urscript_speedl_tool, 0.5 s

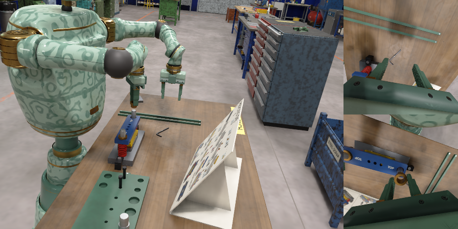R -117 487 1173, -1 100 -1, -41 0 91, 33. L 41 499 1290, 0 100 -1, 100 0 -10, 66. Base. Camera 663, 4 42 91, 100 -9 0

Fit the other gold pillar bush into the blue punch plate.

speedl(in_tool([0.001, -0.004, 0.017, 0.00, 0.00, 0.00]), a=5) # right
rq_move(202) # right
speedl(in_tool([0.000, 0.000, 0.000, 0.00, 0.00, 0.00]), a=5) # left
rq_move(103) # left
set_base([0.000, 0.000, 0.000])
